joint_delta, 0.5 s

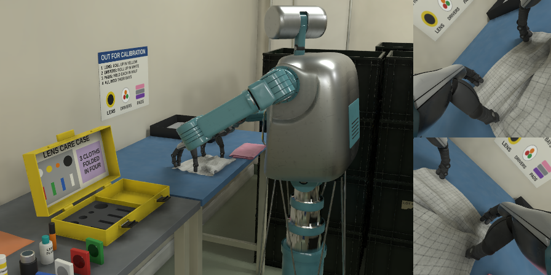R joints 44 37 -67 113 14 -77 70, 469 -135 835, 2 3 -100, 100 -2 2, 76, tips 15 1 125, 21 91 126, 4 93 125. L joints 62 28 -85 101 23 -67 71, 495 54 834, 1 -4 -100, -98 21 -2, 82, tips 15 1 124, 21 -95 125, 4 -97 125. Torso joints 325. Base. Camera -439 1684 1462, 44 -86 -26, -89 -46 1

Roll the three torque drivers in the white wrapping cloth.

R495503498503492502504471t501517500i500489499m500489500 L496504500507497498503466t501478500i500514501m500511500 B500500500
